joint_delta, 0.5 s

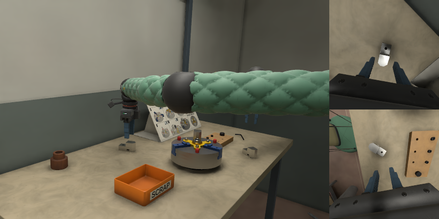R joints 71 54 -70 129 -97 100 151, 599 -201 152, 0 0 -100, 98 20 0, 30. L joints 86 24 -93 58 89 -83 58, 1020 175 79, 0 0 -100, 39 -92 0, 52. Torso joints 690. Base. Camera 208 1048 451, 57 -80 -21, -81 -59 5

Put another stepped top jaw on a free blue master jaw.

R501500501500501501500500 L479490489482491522490500 T499 B500500500
